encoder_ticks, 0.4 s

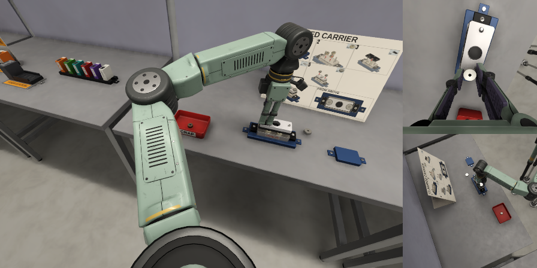R joints -16 102 79 93 77 99 22, 673 -280 89, 0 -1 -100, -98 19 0, 26. Torso joints 617. Camera 235 -9 496, 68 -7 -73, -11 -99 0
1868,3206,2950,3105,2929,3180,2296,26,617

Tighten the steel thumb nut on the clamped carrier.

1868,3207,2952,3104,2928,3181,2838,0,617
